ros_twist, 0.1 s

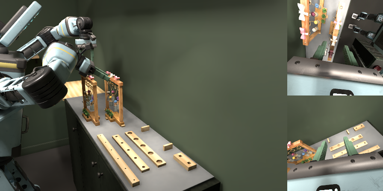R 437 -301 373, 81 -19 -55, -24 -97 -2, 50. L 460 76 394, 0 -1 -100, -100 0 0, 50. Base. Camera 107 -1226 602, 47 83 -31, 87 -49 1

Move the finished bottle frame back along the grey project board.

finished: true
